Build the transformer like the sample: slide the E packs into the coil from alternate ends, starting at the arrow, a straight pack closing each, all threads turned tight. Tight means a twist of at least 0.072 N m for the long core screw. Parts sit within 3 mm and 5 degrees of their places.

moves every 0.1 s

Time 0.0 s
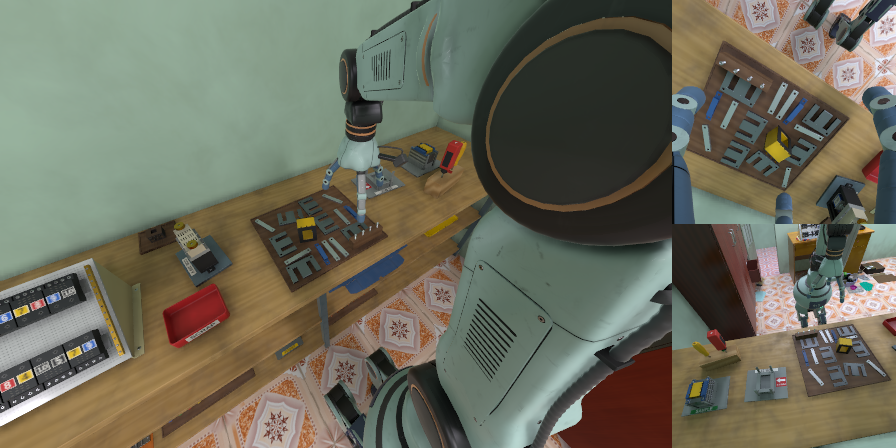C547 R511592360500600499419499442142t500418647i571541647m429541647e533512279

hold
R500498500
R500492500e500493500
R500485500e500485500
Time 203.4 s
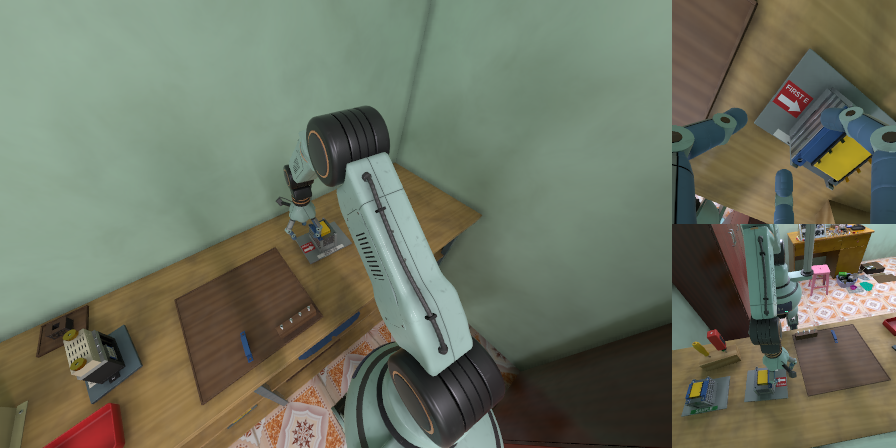C547 R469663389497600498575504566074t500455647i539522647m461522646e502545332

R483508455501456500500
R481509450501451500500
R481509450501450500500
R480509450501449500500
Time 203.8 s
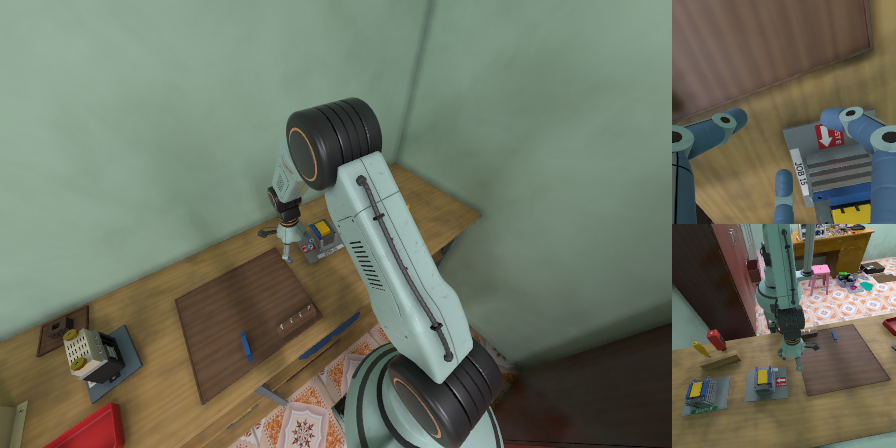C547 R461667369498600498515502599074t500455647i539522647m461522646e497540323

R480509450501450500500
R480509449500450500500
R481509450500450500500
R481509450500450500500
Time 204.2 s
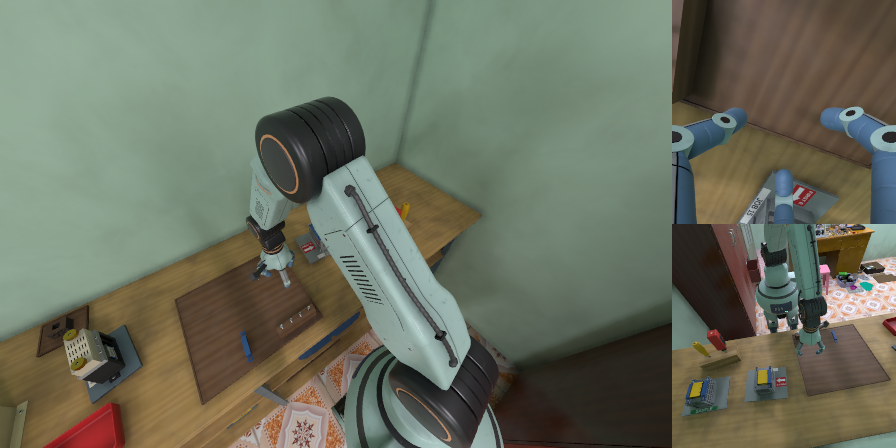C547 R453671347499600499443500582074t500455647i539522647m461522646e490538314

R480509449500450500500
R480509449500450500500
R481509449500450500500
R481509449500449500500
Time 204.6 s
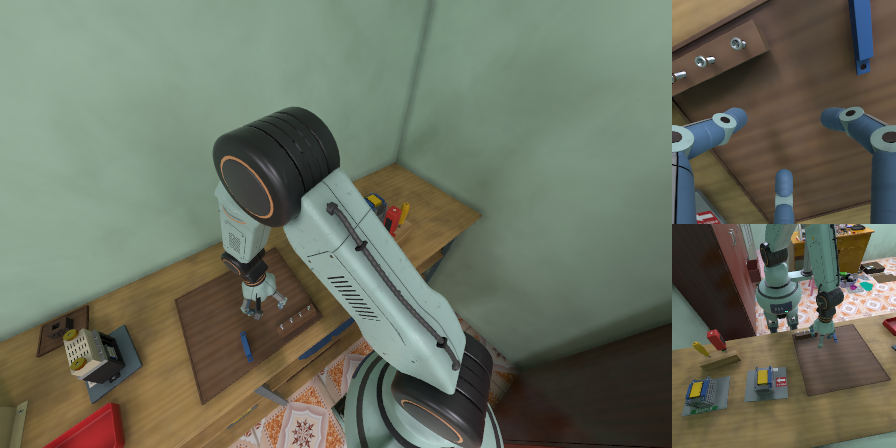C547 R445675325500600499402500520074t500455647i539522647m461522646e483537304

R481509450500450500500
R483509456499457500500
R486509464499465500500
R492510479500478500500
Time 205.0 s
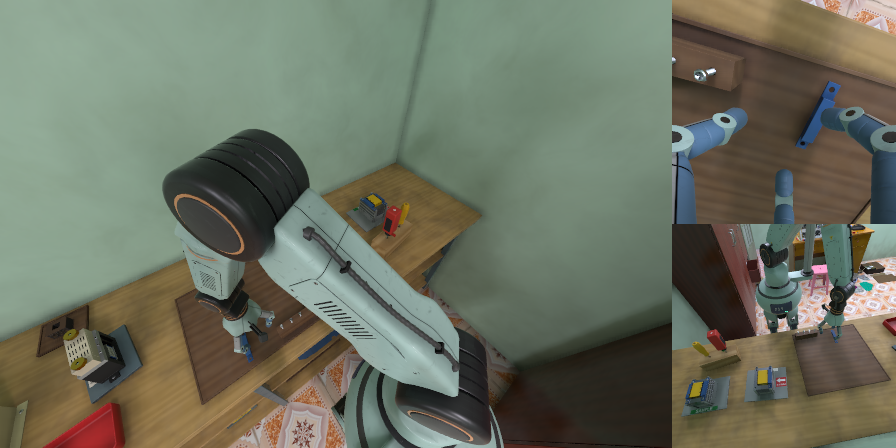C547 R438679306501600499410500457074t500455647i539522647m461522646e475539295

R497511491500490500500
R499507497
hold
hold
hold
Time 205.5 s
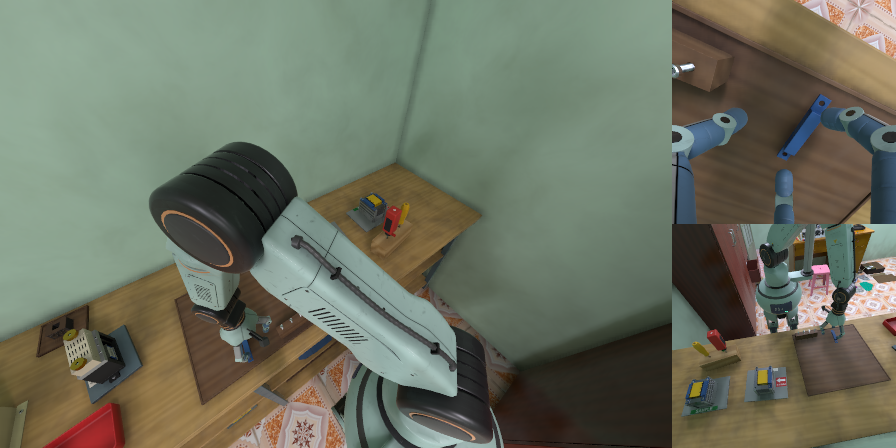C547 R437682303501600500414500449074t500455647i539522647m461522646e473542294

R500502501
R500505501
R500508501
R500510500
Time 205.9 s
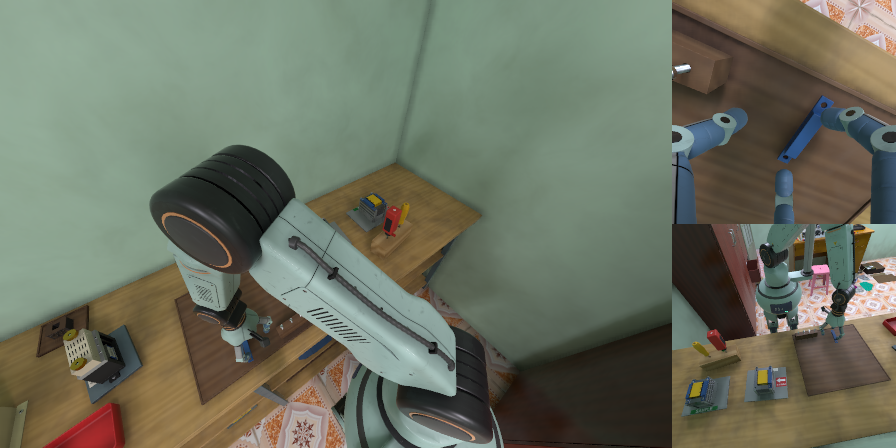C547 R437684304501600499414500449074t500455647i539522647m461522646e472543295

R501509500
R500507500t500506500i495497500m505497500
R500505500t500512500i490494500m510494500
R500503500t500512500i490494500m510494500
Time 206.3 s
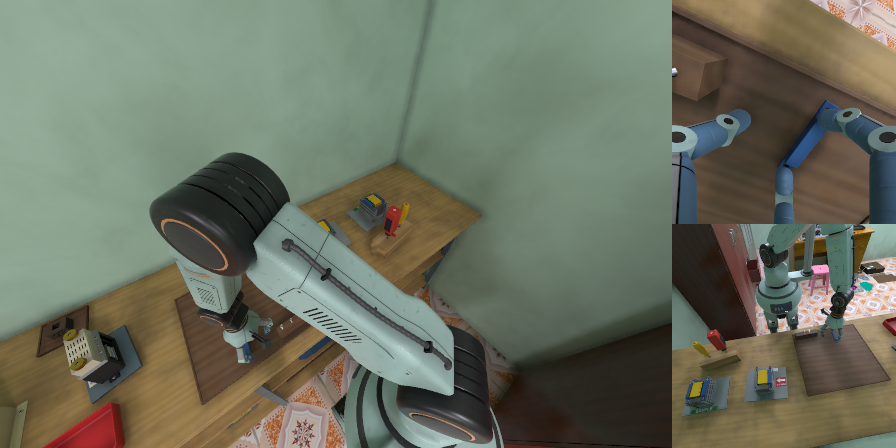C547 R437687304501600499414500449064t500461647i535520647m465520647e470545295

Rt500513500i490494500m510494500
Rt500509500i499500500m501500500
Rt500501499i494498498m505498498
Rt500501498i490496497m510496497
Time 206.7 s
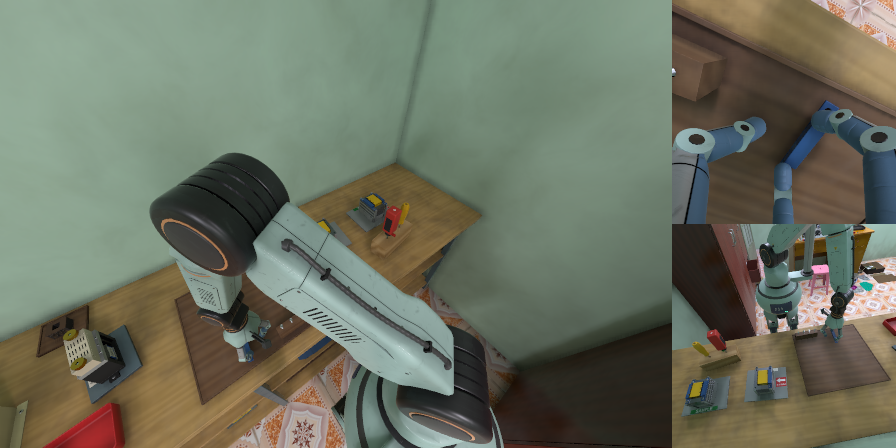C547 R437687304501600499414500449052t500473647i533517647m467517647e470545295

R500501500t500503497i486494496m513494496
hold
hold
R500500500
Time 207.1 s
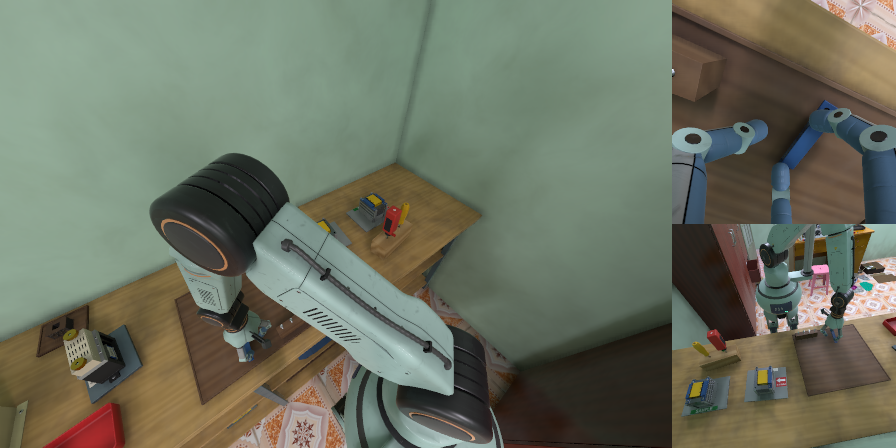C547 R437687304501600499414500449048t500475644i532515647m467515646e470545295

R500498500
R500497501
R500493500i487497496
R500488500
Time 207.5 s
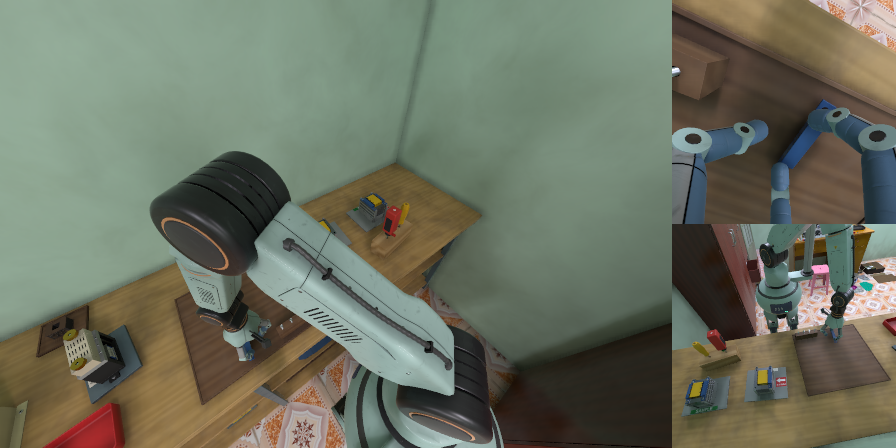C547 R437685304501600499414500449048t500475644i532514647m467514646e471544295

R500474500
R501459501
R504450506
R508449514
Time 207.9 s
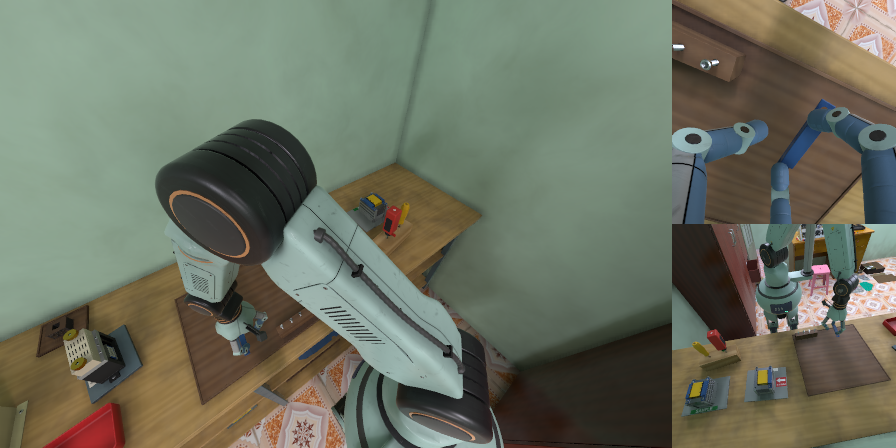C547 R438670305500600500414500449048t500475644i532513646m467514646e481534292

R517460529
R526474544500501499500
R533487555
R535496558500501499500
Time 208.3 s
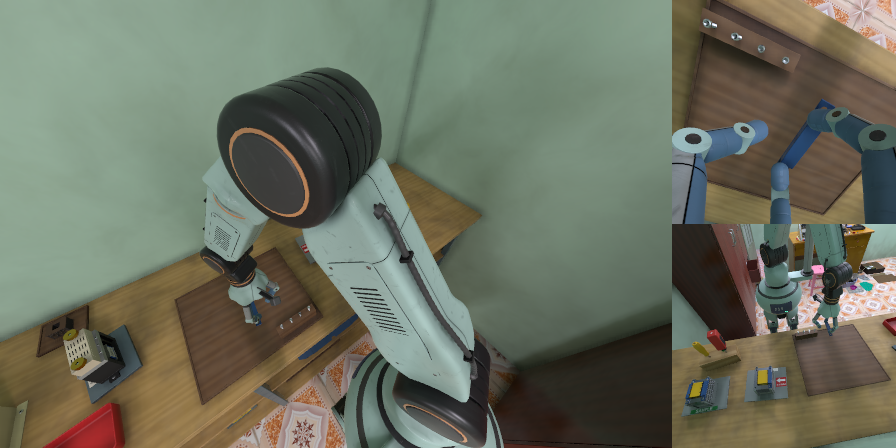C547 R447657322501600499414500449048t500475644i532513646m467514646e494526297

R537500560501501498500
R536501560
R536501561501501499500
R537501561501502499500
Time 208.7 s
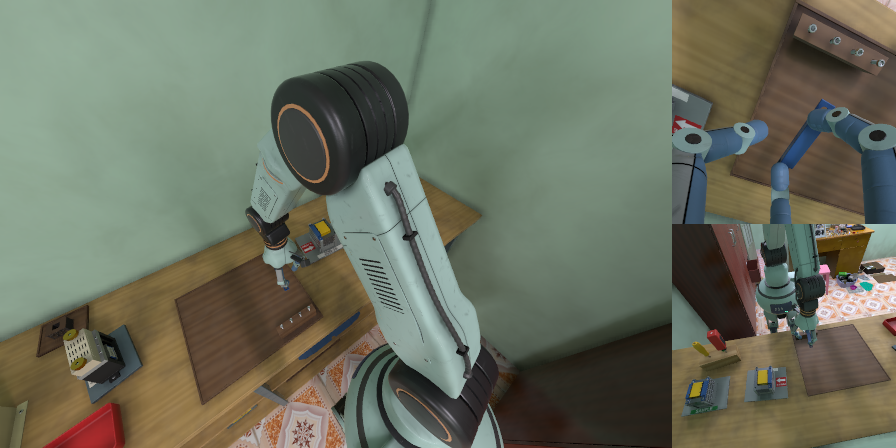C547 R463657347502600499413501451048t500475644i532513646m467514646e500528308

R537501561502501498500
R536501560502501498500
R537501561
R537502561501501499500
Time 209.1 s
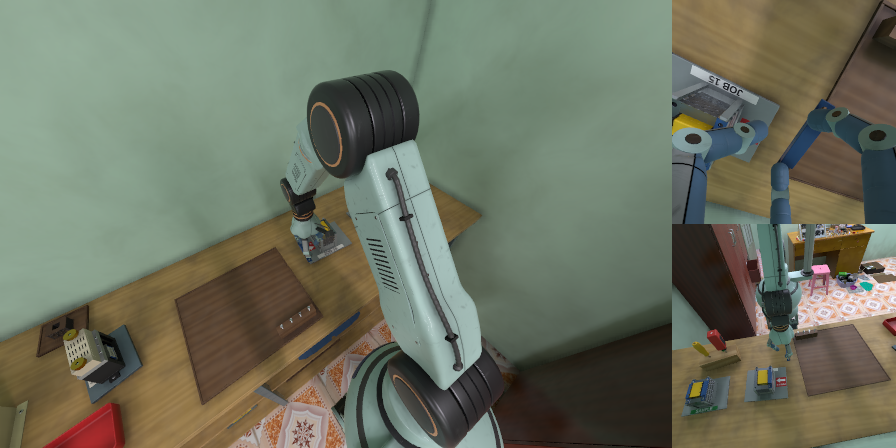C547 R479657373503600500412503452048t500475644i532513646m467514646e507533321

R537502561502501498500
R536501559502501498500
R536501559
R534503557501501499500
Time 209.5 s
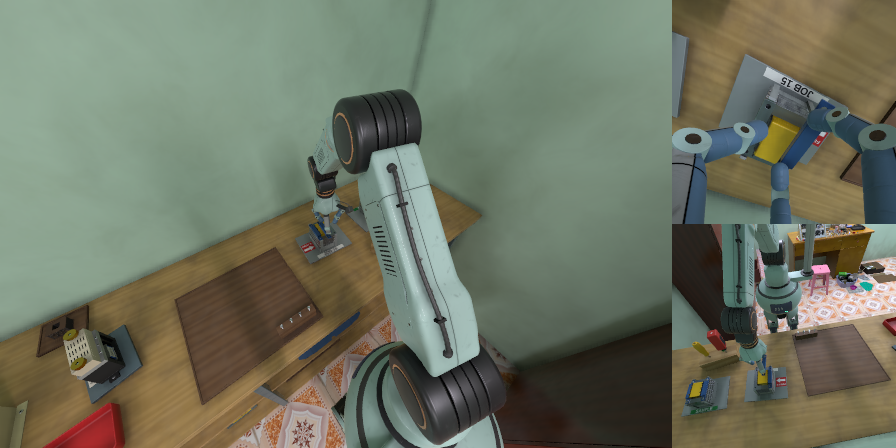C547 R494657398504600501412504453048t500475644i532513646m467514646e513541334

R528509547
R520516534502501499500
R510521518
R502521505
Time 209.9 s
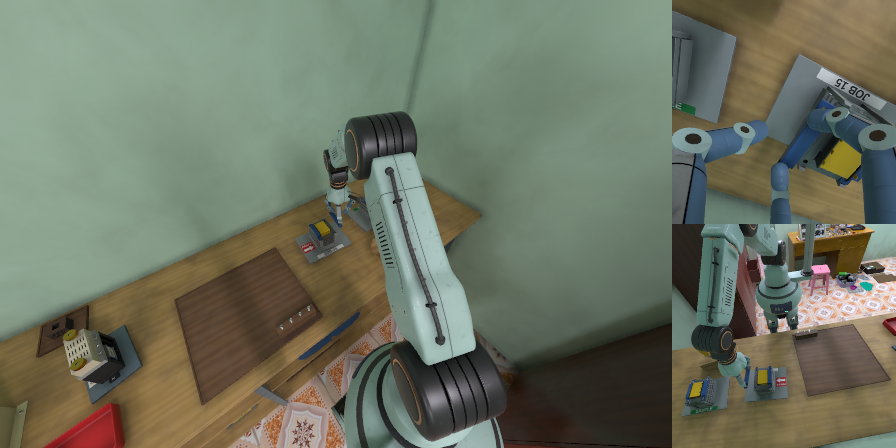C547 R503663413505600501411505454048t500475644i532513646m467514646e516552343

R496516499
R493509496
R494504496500500500500
R497501498
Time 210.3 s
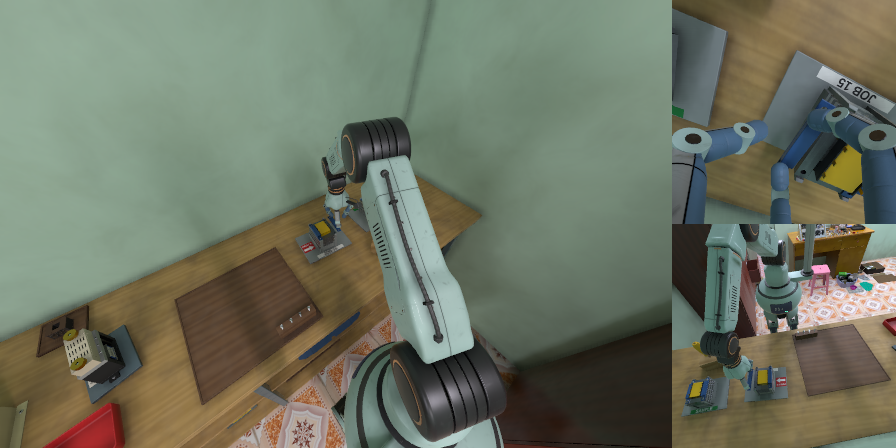C547 R501668413506600502411506454048t500475644i532513646m467514646e515554344

hold
hold
hold
R500500500
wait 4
R499498499502501496500
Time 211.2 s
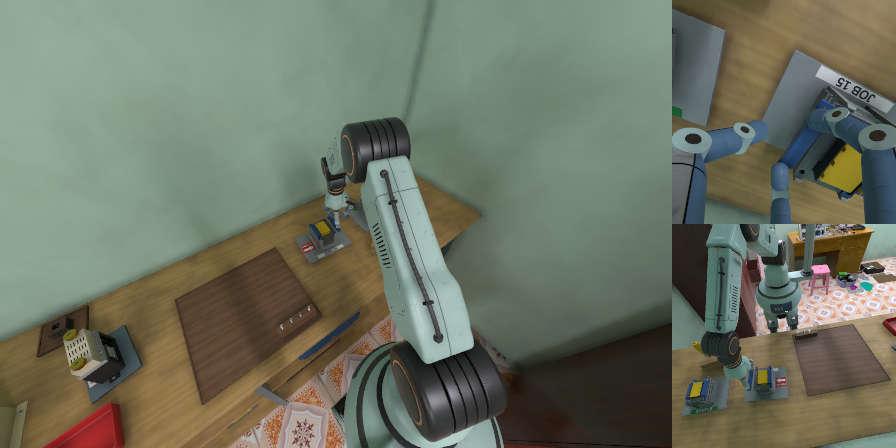C547 R501668412506600502411507455048t500475644i532513646m467514646e515554344

R498497498504501492500
R496498497504501494500
R494500497
R496500498500500499500
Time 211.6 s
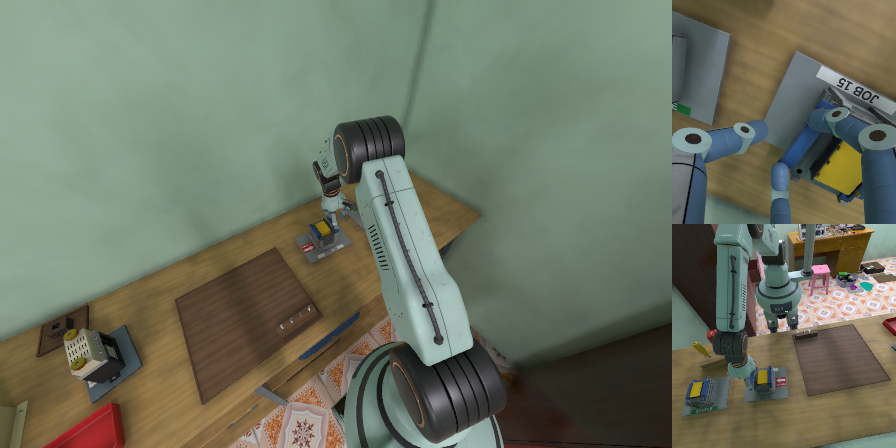C547 R500667411513599506411515456048t500475644i532513646m467514646e512553342

R497500498
R498499497
R499499497
R499500497
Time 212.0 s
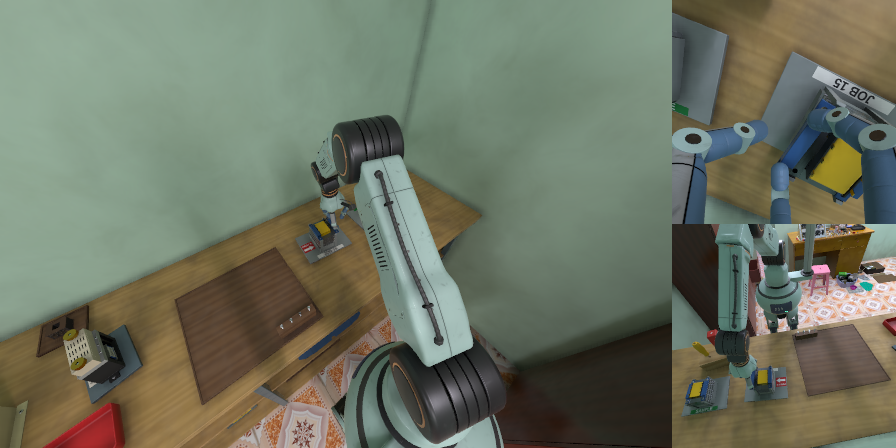C547 R499667410514599506411515456048t500475644i532513646m467514646e511552342

R497500498500499500500
R496500499500497500500
R495501499500495500500
R495501499500495500500
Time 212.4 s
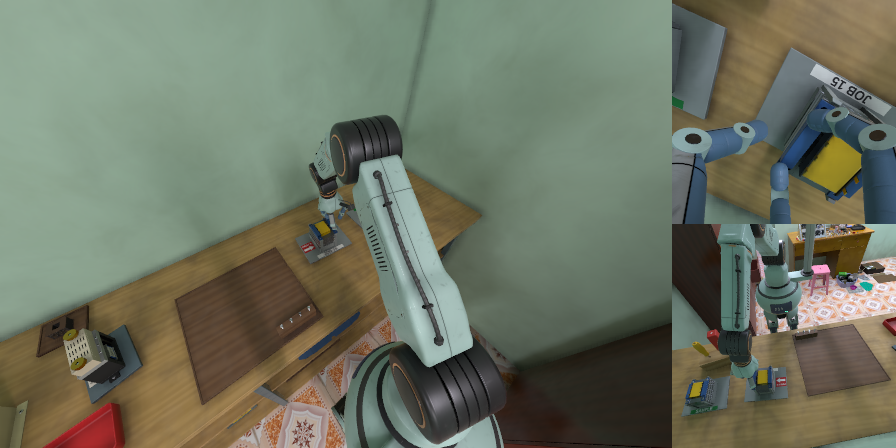C547 R497667410514599507414515452048t500475644i532513646m467514646e510552341

R496500498
R497500498500499500500
Ri488497497m513496497
Rt500496501i492499498m510498498
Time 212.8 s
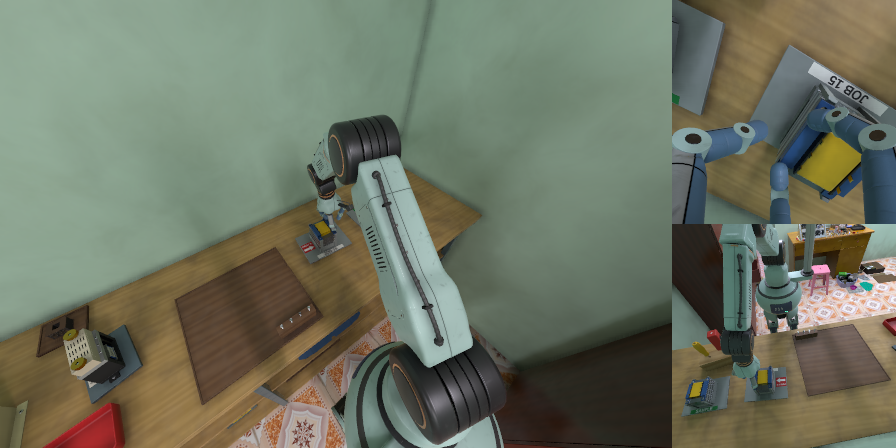C547 R496668409513599507415515450047t500475644i532513646m467513646e510552341

Rt500489503i499503500m502503500
R501500501t500484502i504506500m497506500
R502499501i505507500m496506500
R502498501t500493500i504506500m496507500
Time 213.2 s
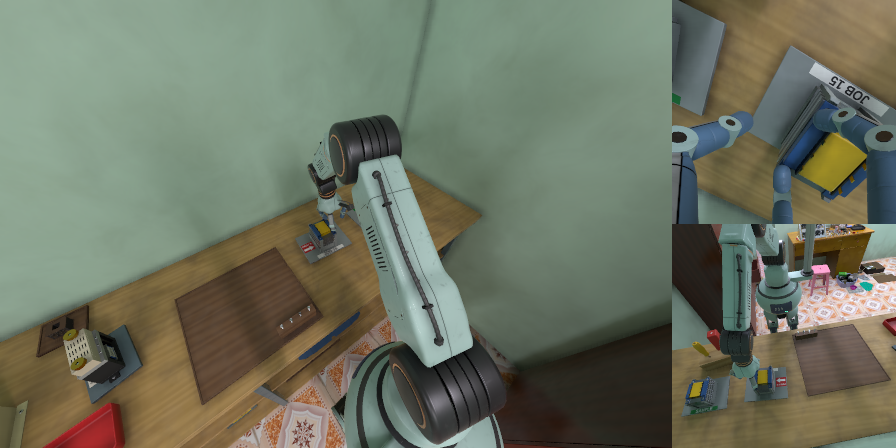C547 R497667410513599507415515450064t500460646i535519646m464519646e510552341

R502496501m499503500
R502492501i500501500
R502490501
R501494501
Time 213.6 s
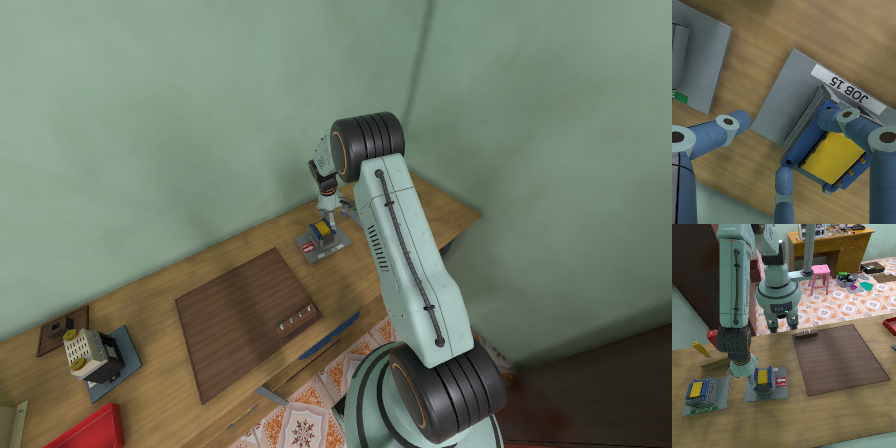C547 R497664410513599507415515450067t500459646i536521646m464521646e511550340

hold
hold
hold
R504497502
R508494504
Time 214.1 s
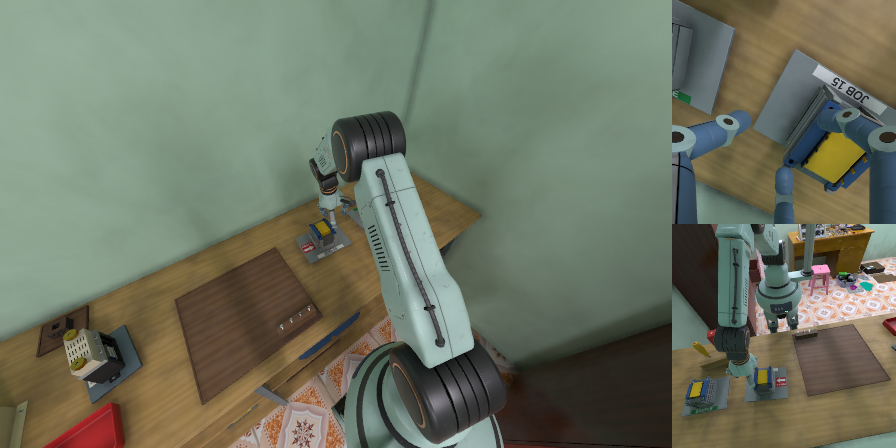C547 R499663411513599507415515450067t500459646i536521646m464521646e511550340

R507494504
R503496502t500505500i495497500m505497500
R501497499t500511500i490494500m510494500
R499497495500502501500t500511500i490494500m510494500
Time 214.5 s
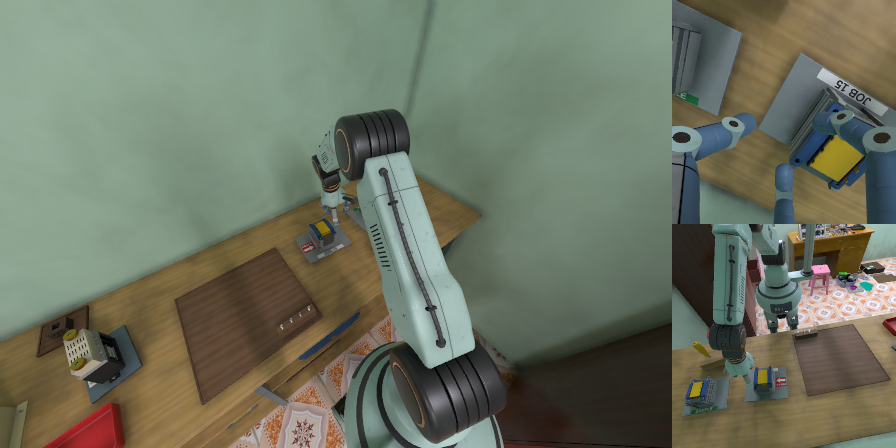C547 R500661411513599507414515450053t500466646i530517646m470517646e513549340

R495499480500506502500t500511500i490494500m510494500
R491502464500511502500t500511500i490494500m510494500
R486503449501516503500t500511500i490494500m510494500
R484503439500519504500t500511500i490494500m510494500
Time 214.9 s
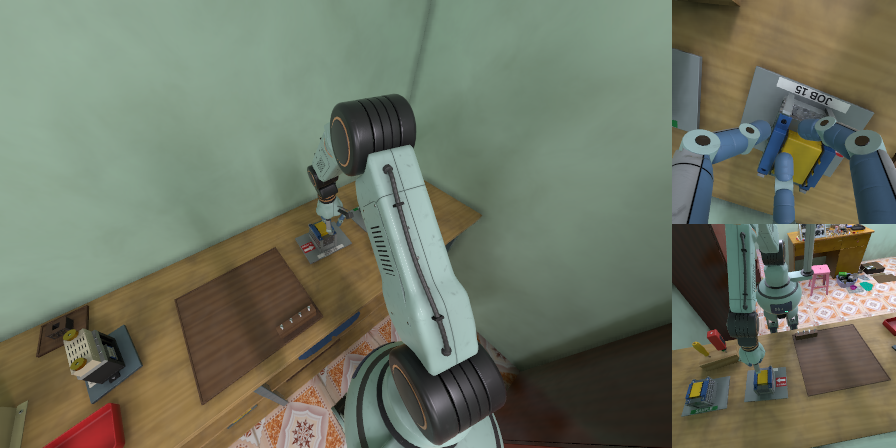C547 R495662394511599506406512468026t500480646i519510647m482511647e511542333

R483503434500520504500t500502499i496498498m504498498
R483504433499521504500t500503500i497498500m504498500
R482505433499521505500t500502500i497499499m503498499
R482504434499521505500t500506498i493496497m507496497
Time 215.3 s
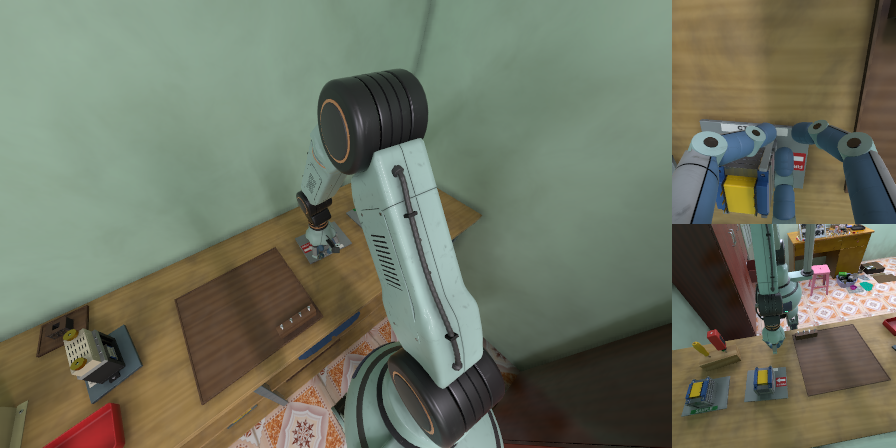C547 R488664365506600504400506498015t500484646i514508646m487508646e509532320

R483504433498521504500t500500501i499500500m501499500
R483504433498521504500t500502499i497498499m504498499
R483504435498521504500t500498501i502501501m498501501
R484506439497519503500t500504499i497498499m504498499
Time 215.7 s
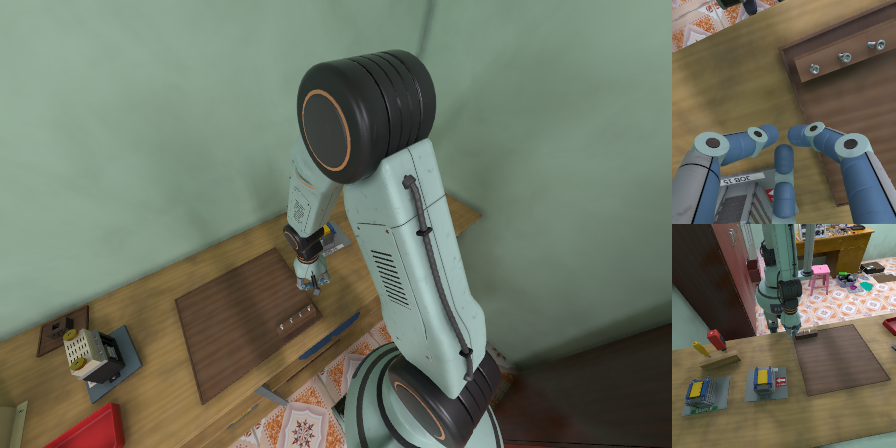C547 R481666336502600501404501529011t500485646i511506645m489506645e505526309

R488514454497514502500t500500501i501501501m500500501
R491521471498510502500t500503498i496498498m504498498
R495517486t500498501i503502502m496502502
R498508495
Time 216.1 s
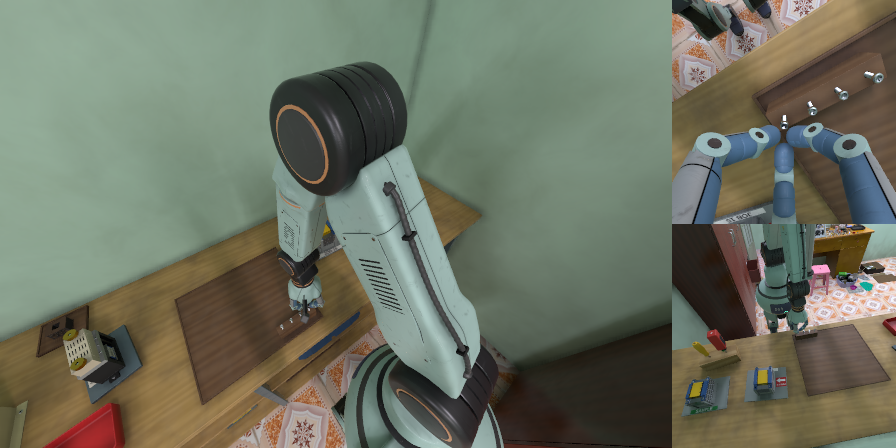C547 R478672325500600499408500540009t500487645i511506645m490506645e499528307

Ri503502502
hold
hold
R500505499
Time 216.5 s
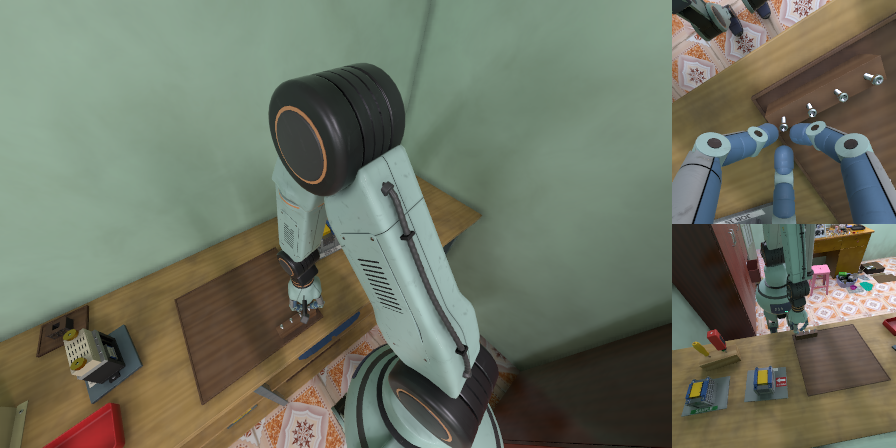C547 R478673325500600499408500540014t500485646i513508646m487507647e499528307

R500510498
R500511498
R500511499
R501509500
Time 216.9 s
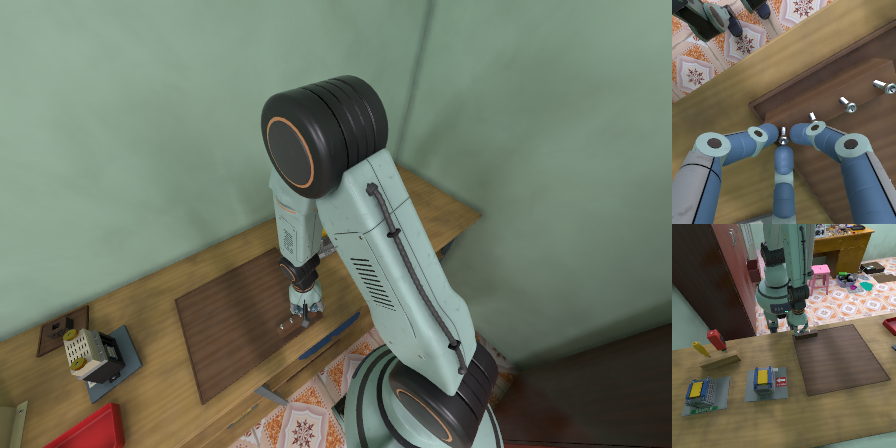C547 R478677324500600499408500540014t500485646i513508646m487507647e496531310

R500506500t500505500i496498500m505497500
R500503500
R500502500500501499500t500505500i497498501m505497500
R500501500i497498501
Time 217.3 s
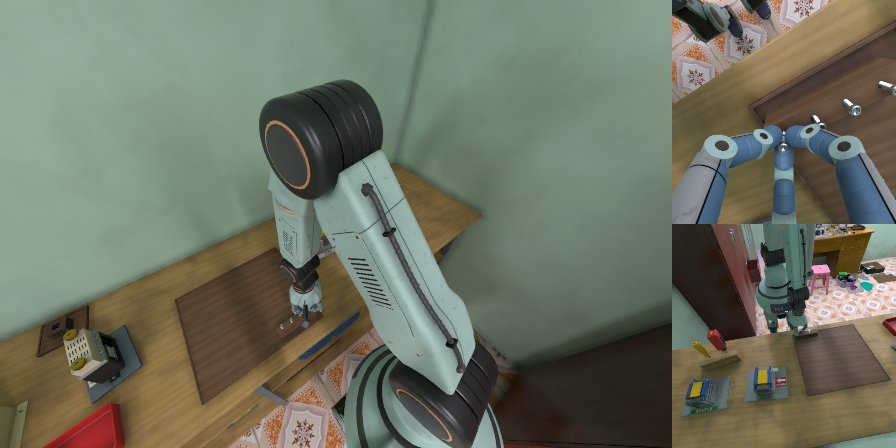C547 R478679324500600499409501541004t500490647i508505646m491505647e495532311

R500501500500500500500t500504498i496498498m506497497
Rt500507496i492495494m510494493
R500500500t500509495i490494493m513493492
Rt500506497i493496496m509495495
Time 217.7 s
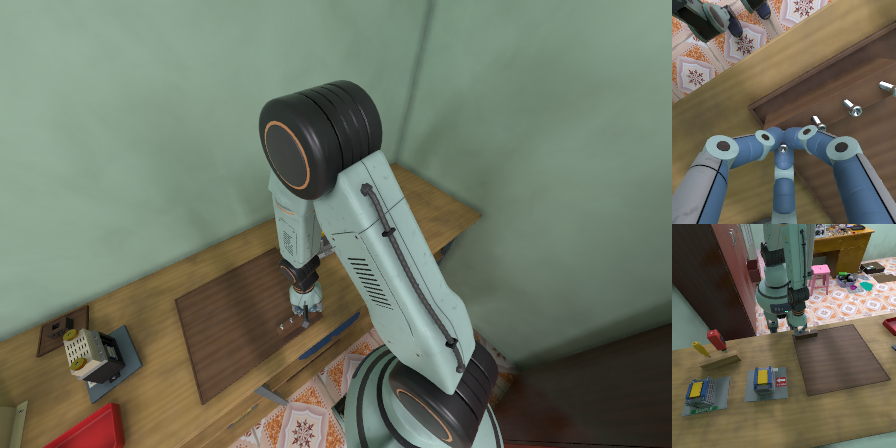C547 R478679324500600499409501540000t500492646i506504645m494504646e495532311

R500499500
R500495500
R500489500
R500474500
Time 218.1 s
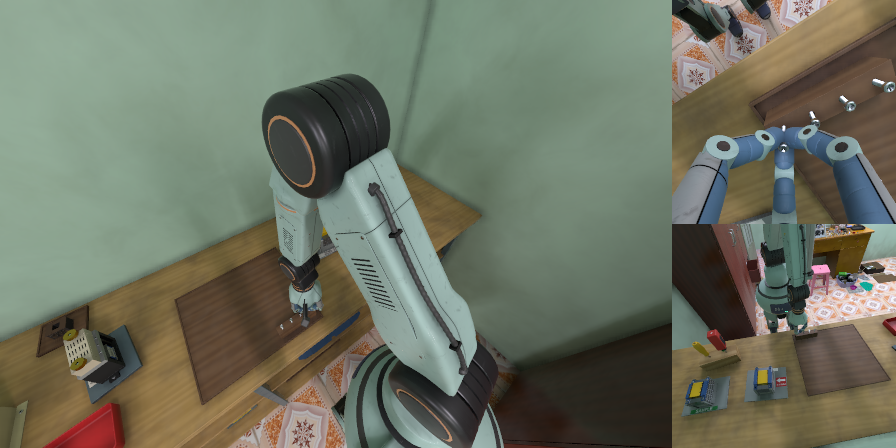C547 R478675324500600499409501540000t500492646i507504645m494504646e496531309

R500460501
R501451508t500507497i492495495m508494495
R502452518t500508496i491495494m510493494
R504465537t500509495i490494493m511492492
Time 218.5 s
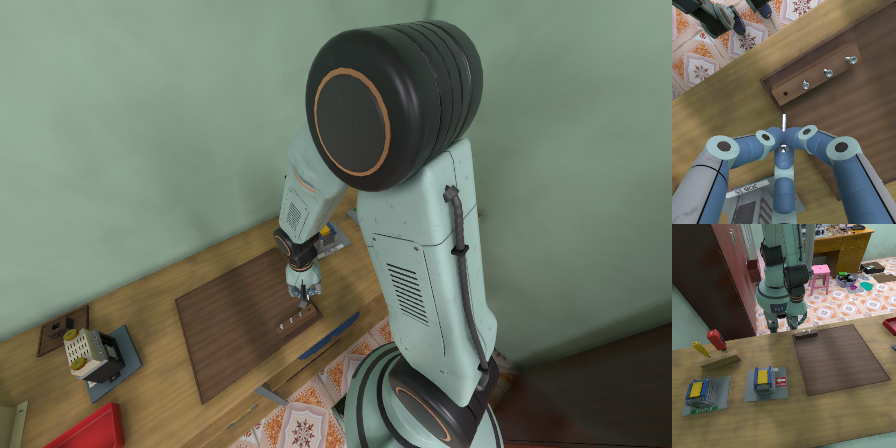C547 R478655330500600499408500540000t500492646i506504645m494504646e509520299

R506480555i489494493m512492492
R507492566
R507498569
R508501569
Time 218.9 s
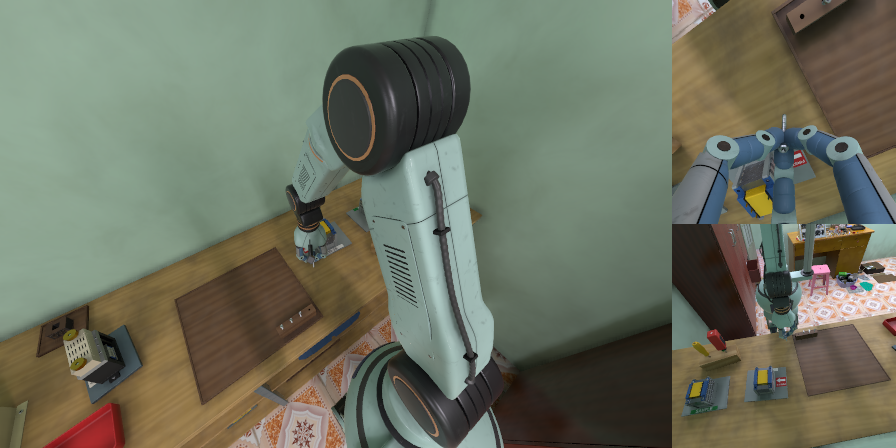C547 R481652358500600498408500540000t500492646i506504645m494504646e511523308

R508501570
R507501569
R507501569
R507502570
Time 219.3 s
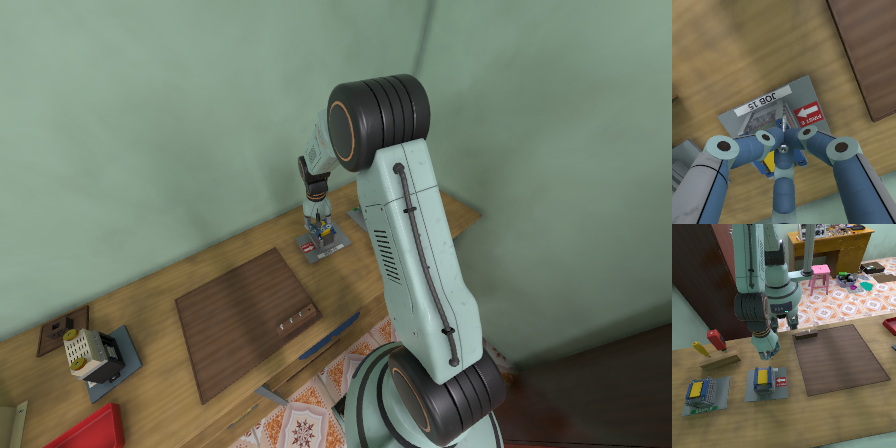C547 R484652387500600498408501540000t500492646i506504645m494504646e511534324

R507502568
R507502563
R506503555
R503510537
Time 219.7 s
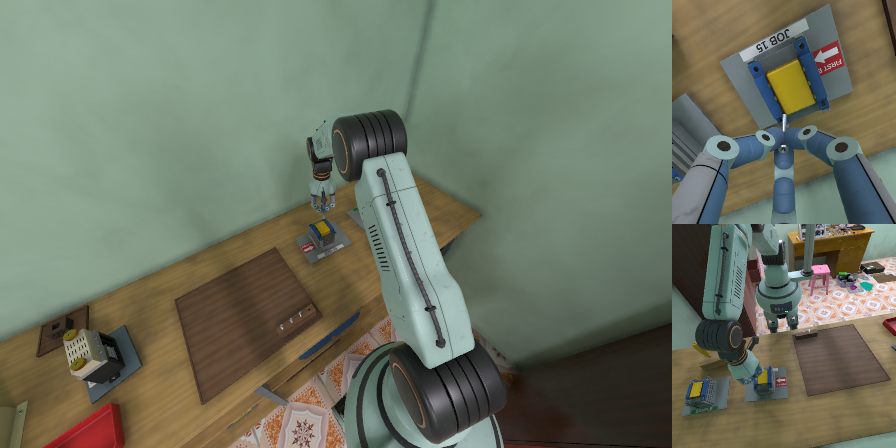C547 R487653413500600498408500540000t500492646i506504645m494504646e511549339

R501516519
R500513507t500508496i492495495m509493494
Rt500506497i494496497m507495496
hold
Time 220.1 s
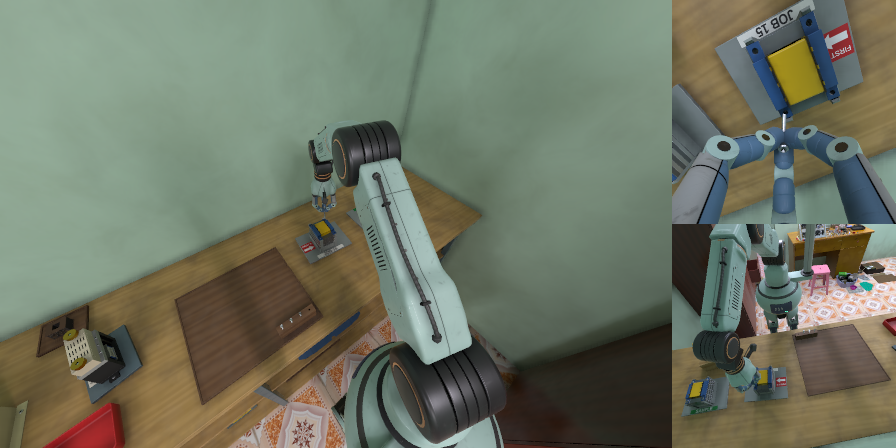C547 R487657416500600499408500540000t500492646i506504645m493504646e511555344

R500500499501500500500
Ri494495496m508494495
hold
hold
